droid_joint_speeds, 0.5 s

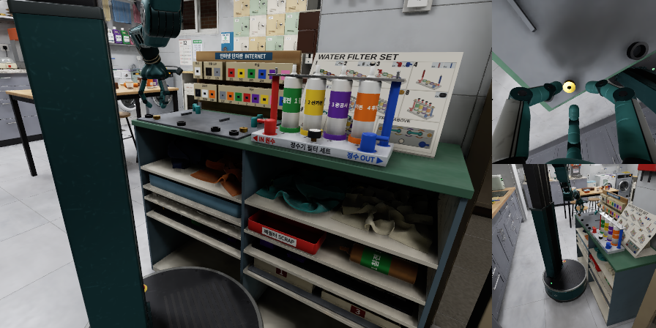R joints -96 26 66 -27 -62 -136, 71 501 831, 1 -1 -100, -53 -85 0, 44, tips 0 -30 152, 26 15 152, -26 15 152. Torso joints 745. Base. Camera -57 -603 983, 39 85 -35, 91 -41 2

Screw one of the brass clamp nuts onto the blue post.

[-0.01, 0.04, -0.12, 0.02, 0.11, -0.05, 0.70, 0.000, 0.000, 0.000, 0.000, 0.000, 0.000, 0.000, 0.000, 0.000, 0.000, 0.000, 0.000, 0.000]
